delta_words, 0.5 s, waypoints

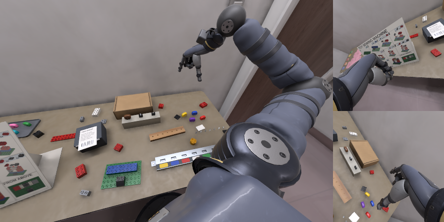R 103 245 473, 0 100 0, -67 0 74, 72, tips 15 -12 123, 15 105 124, 6 43 75, -10 40 66, -21 39 60. L -499 284 -64, 0 100 0, 67 0 -74, 0, tips 15 -41 124, 23 -50 125, 6 -49 125, -10 -41 60, -22 -40 55. Base. Head -42 46. Camera 550, 0 72 70, 100 0 0

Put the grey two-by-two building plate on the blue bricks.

R left 51 down 18 away 8 ccw 5 close 20t500511502i500483498m500500500r500500500l500500500 L right 1 near 1t500498499i500501500m500501499r500500499l501500499 B500500500
